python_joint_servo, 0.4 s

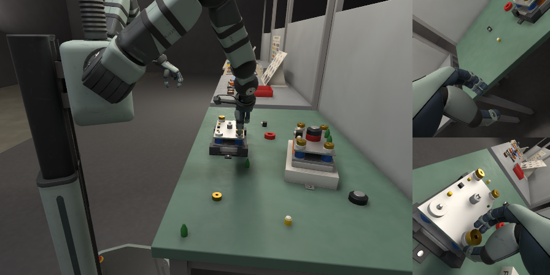R joints 138 20 12 115 -10 -9 -64, 475 -120 942, 0 0 -100, 51 86 0, 33, tips 13 16 104, 20 62 106, 5 62 105, -8 34 55. L joints 163 16 -55 127 -43 -14 -58, 374 388 1016, 0 0 -100, -94 34 -1, 37, tips 12 -15 105, 20 -64 105, 5 -64 105, -8 -34 55. Torso joints 722. Base. Camera 53 -863 1248, 34 86 -37, 93 -37 1
right.servo_j([2.414, 0.355, 0.217, 2.001, -0.176, -0.158, -1.115])
right.gripper.move(0.033)
right.move_thumb(0.013, 0.016, 0.104)
right.move_index(0.020, 0.062, 0.106)
right.move_middle(0.005, 0.062, 0.105)
right.move_ring(-0.008, 0.034, 0.055)
left.servo_j([2.842, 0.273, -0.952, 2.220, -0.749, -0.249, -1.019])
left.gripper.move(0.037)
left.move_thumb(0.012, -0.015, 0.105)
left.move_index(0.020, -0.064, 0.105)
left.move_middle(0.005, -0.064, 0.105)
left.move_ring(-0.008, -0.034, 0.055)
torso.move(0.722)
base.move(0.000, 0.000, 0.000)

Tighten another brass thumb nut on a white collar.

right.servo_j([2.222, 0.262, 0.199, 1.577, -0.437, -0.887, -1.665])
left.servo_j([2.843, 0.273, -0.953, 2.222, -0.749, -0.249, -1.020])
left.move_thumb(0.012, -0.014, 0.105)
left.move_ring(-0.008, -0.034, 0.054)
